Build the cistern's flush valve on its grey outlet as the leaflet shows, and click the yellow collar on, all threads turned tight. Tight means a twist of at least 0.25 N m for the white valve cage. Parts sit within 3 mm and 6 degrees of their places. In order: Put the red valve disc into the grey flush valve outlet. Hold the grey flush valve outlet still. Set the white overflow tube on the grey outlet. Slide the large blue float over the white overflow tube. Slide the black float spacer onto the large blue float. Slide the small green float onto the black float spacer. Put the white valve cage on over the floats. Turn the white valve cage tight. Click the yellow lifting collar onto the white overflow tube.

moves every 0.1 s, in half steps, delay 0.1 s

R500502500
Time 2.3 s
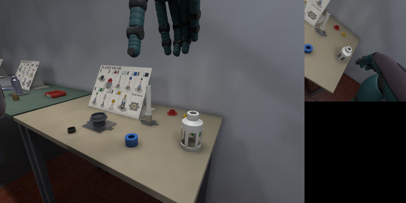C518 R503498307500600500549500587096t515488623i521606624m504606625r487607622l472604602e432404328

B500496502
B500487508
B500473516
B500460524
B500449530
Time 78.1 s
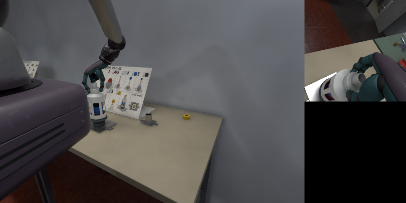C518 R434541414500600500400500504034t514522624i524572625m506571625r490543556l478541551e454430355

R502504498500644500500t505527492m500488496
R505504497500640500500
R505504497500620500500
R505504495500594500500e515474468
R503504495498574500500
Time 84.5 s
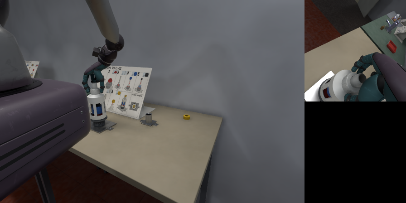C518 R434541414500600501401500513050t515514624i524579625m506580625r490540566l479539559e451427353

R505502497500348500500e439590556
R502502498500348500500e404590547
R498502498498348498500e374588534
R494500499498354498500e369578518
R495500497498374500500e377562502
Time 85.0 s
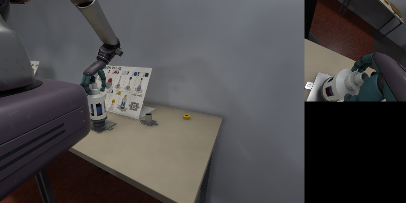C518 R435542414500600501438501422050t515514624i524579625m506580625r490540566l479539559e440444364

R494498499498400500500e395546492
R497498497498438500500
hold
R498500498500488500500
Rt500508500i500492500m500492500
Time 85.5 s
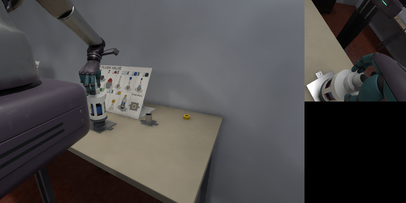C518 R434541414500600500496500400050t515514624i524579625m506580625r490540566l479539559e422453363

Rt500512500i500488500m500489500
Rt500501500i500499500m500499500
Rt501507499i499498500m500499499r500500499l500500499
R502502498t502517496i498493499m500494498r500500497l500500497
Rt503527492i498487497m499488496
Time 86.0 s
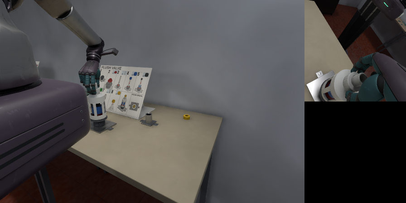C518 R434541414500600500498500400037t515522624i524574625m506574625r490540565l479539559e421453363

Rt502524493r500500497l501500497
Rt503526492i499485496m500487496r500500497l501501498
Rl501501498
Ri498486497m500487497r500500497l500500498
Rl500500498
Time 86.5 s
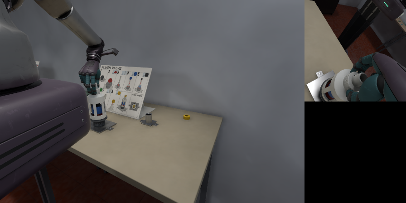C518 R434542414500600500498500400034t515523624i524572625m506573624r490540561l479540554e421453363

Ri498486497r500501497l500500498
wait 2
Rt503522494i498489498m500490497r499501498l500501499
Rt502518496i499491499m500492498
R503502497i499490498r500501499
Rr500501499l500501499
Rt503521494i498489497m500490497
Rt503524493i498488497m500489496
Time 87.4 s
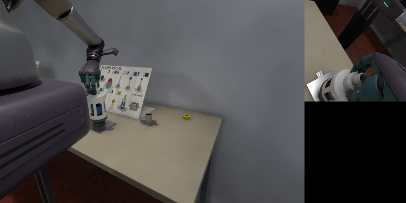C518 R434541414500600500498500400035t514523624i524572625m506572625r490543556l478542551e421453363

Rt503527492i498487497m500488496
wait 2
R502502498500516500500
R502502498500538500500
R503502497500572500500
R503502497500602500500
R502502498500626500500
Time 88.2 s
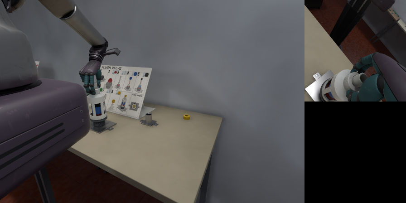C518 R434542414500600500481500402034t513523624i524572625m506572625r490543556l478542550e424452364

R502502498500638500500
R502502498500642502500t505527492
R502502498500644502500
R502502498502644502500
R502502498502646500500
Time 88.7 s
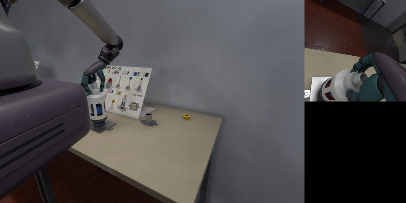C518 R434542414500600500408500461034t514523624i524572625m506572625r490543556l478542550e430443362

R505502497500644500500
R505502497500644500500
R505502497500644500500
R503502497500644500500
R503502497500642500500
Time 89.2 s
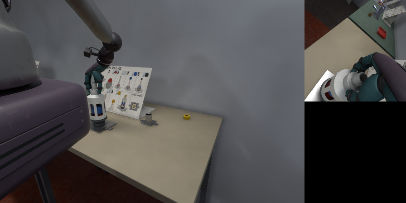C518 R434542414500600500416500555034t515523624i524572625m506572625r490543556l478542550e427429351

R503502497500642500500
R503502497500642500500
R503502497500644498500
R503502497500644498500
R503502497500644498500
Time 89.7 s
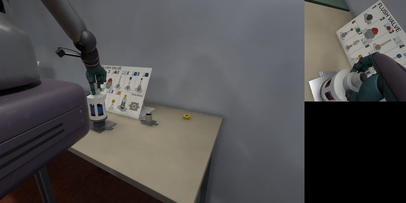C518 R434542413499600500498500600034t516523624i524572625m506572625r490543556l478542550e417421339

R503502497500642498500e468510489
R503502497500642498500
R502502498500642498500
R502502498498644500500
R502502498498644500500t500528492
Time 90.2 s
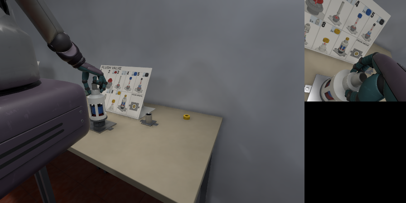C518 R434542413500600501581500559034t516522624i524572625m506571624r490543556l478542550e410423336

R502502498498642500500
R502502498498626500500
R502502498498604500500
R502502498498584500500
R502502498498574500500e521544544
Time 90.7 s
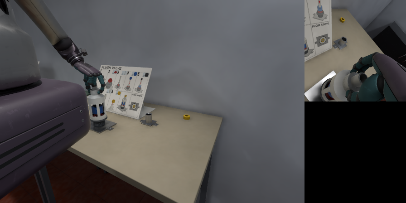C518 R434542414500600501597501476034t514522624i524571625m507571625r490543556l478542550e407435346

R502502498498568500500t504529491
R503502497498566500500
R504502499500552500500
R504502499500534500500t510528491m499490497
hold
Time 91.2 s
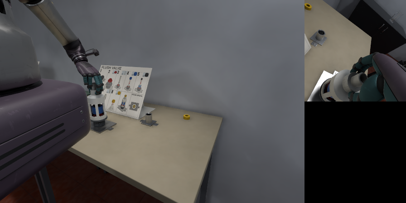C518 R434542413500600500578500438033t508523624i525571625m507571624r490543556l478542550e411443354

hold
Rt513528492
hold
R501500496
hold
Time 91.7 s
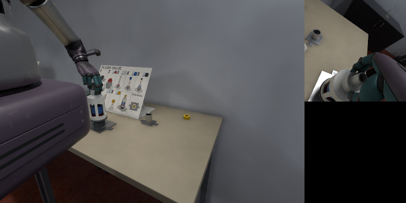C518 R434542413500600500575500434033t510523624i525571625m506570624r490543556l478542550e412444355

Rt513528491i497487496
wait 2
Rt506515497i498493499m500496499
Rt499500500i500499500m500500501
Rt499498500i500502500m500502500
Rt499496500i500504500m500504500
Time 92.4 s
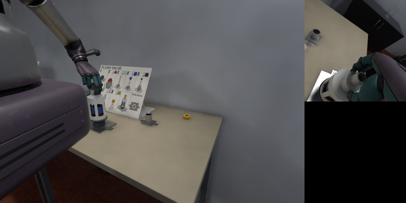C518 R433542413500600500575500434035t512521624i525572625m506570625r490543556l478542550e412443354

R503502503t501492500i500508500m500509500r500499502l500499501
Rt503492500i499506500m500507500r500498506l501498505
Rt503496500i499503500m500504500r500499505l500499504
Rt502500500m500501500r500499503l500500504
Rr500500502l501499504
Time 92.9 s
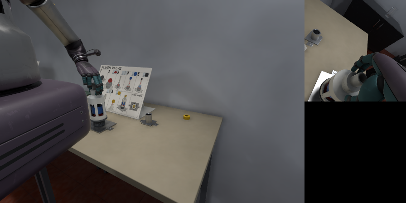C518 R434542413500600500575500434052t514512624i524580625m506578625r490541560l478540554e412444355

Rt501501500r500500502l501499504
Rr500500502l501499503
Rr500500502
Rr500500502
Rr500500502
Rr500500502
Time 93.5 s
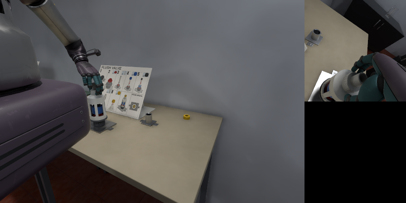C518 R434542413500600500575500434051t515514624i524580625m506579625r490541565l479539559e412444355

R502490498
R502472498
R504448499
R506426499
R516426501500498500500
R528444502500492500500
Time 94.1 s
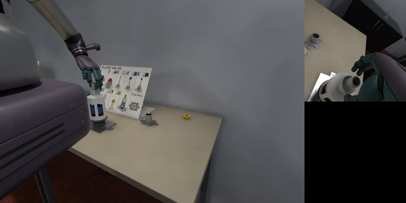C518 R434536413500600500575500434051t515514624i524580625m506579625r490541566l479539559e412440353

R554476506500484500500t500497500i500504500m500505500
R583506512500474500500
R609528516500468500500t500497500
R627540519500462500500
R635544519500460500500
